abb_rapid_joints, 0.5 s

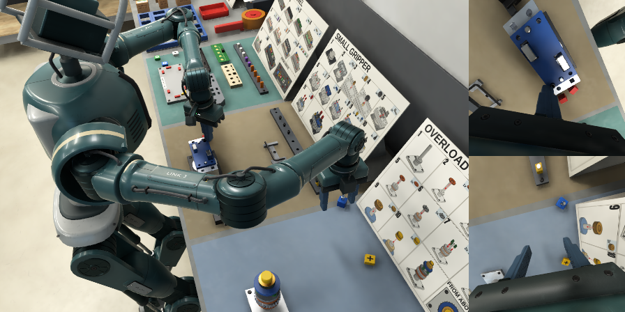R joints 97 40 -106 71 -81 81 -60, 569 -280 108, 0 -1 -100, 100 0 0, 63. L joints 87 34 -95 129 -99 87 -42, 320 91 88, 4 2 -100, -68 73 -1, 0. Torso joints 412. Base. Camera 200 -889 938, 14 71 -69, 96 -26 -7
T_ROB_R: MoveAbsJ [96.9,39.5,-106.1,70.8,-81.4,80.9,-60.1], vmax, fine, tool0;
T_ROB_R: g_MoveTo 62.7;
T_ROB_L: MoveAbsJ [86.6,33.8,-95.2,128.5,-98.7,87.5,-41.7], vmax, fine, tool0;
T_ROB_L: g_MoveTo 0.0;
Set_torso [411.6];
Set_base [0.0,0.0,0.0];

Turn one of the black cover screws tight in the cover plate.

T_ROB_R: MoveAbsJ [97.0,39.9,-106.1,71.4,-81.5,80.9,-59.8], vmax, fine, tool0;
T_ROB_L: MoveAbsJ [86.8,32.6,-95.7,128.6,-97.2,86.1,-68.8], vmax, fine, tool0;
T_ROB_L: g_MoveTo 0.2;
Set_base [-0.1,-0.5,-0.1];
